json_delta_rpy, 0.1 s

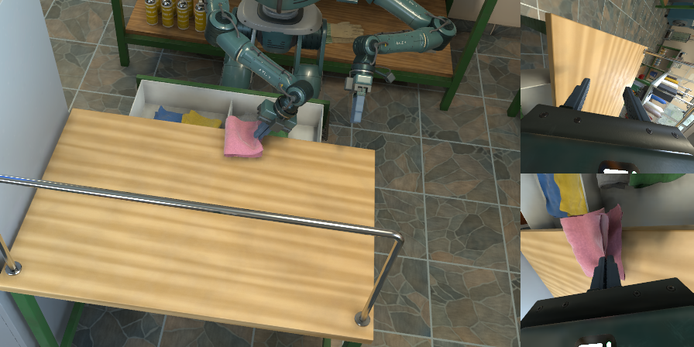R 522 -8 845, 4 -48 -87, -9 87 -49, 2. L 503 264 946, 76 -1 -65, 65 0 76, 60. Base. Camera 1728 38 2210, -61 -1 -79, -11 99 7

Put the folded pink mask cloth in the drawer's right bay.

{"right": {"position": {"x": 0.0, "y": 0.6, "z": -0.8}, "grip": 0.00}}
